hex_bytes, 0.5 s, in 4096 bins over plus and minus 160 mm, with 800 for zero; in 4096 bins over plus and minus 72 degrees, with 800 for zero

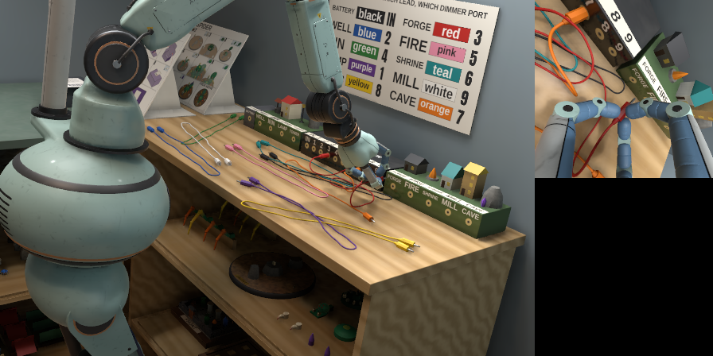R 319 481 1388, 61 72 32, 73 -35 -58, 10, tips 0 -14 132, 11 5 132, -12 7 132. Base. Camera 539, 4 34 94, 99 -11 0

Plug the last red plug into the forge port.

8127B999C81781B7EBFFF8007F38018188088167F380C80D800800800
